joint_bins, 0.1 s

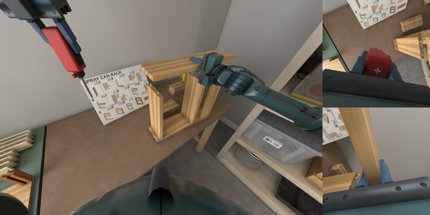R joints 65 54 -61 116 14 -32 -27, 590 -136 401, 88 47 -1, 0 1 100, 18. L joints 140 49 -105 94 -67 101 -136, 448 263 492, 26 0 -97, 1 -100 0, 42. Torso joints 415. Base. Head 0 42. Camera 113 0 569, 74 0 -67, 0 -100 0

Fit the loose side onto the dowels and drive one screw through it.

120 126 130 127 119 130 131 0 128 128 128 128 128 128 128 74 128 128 128 128 128 128
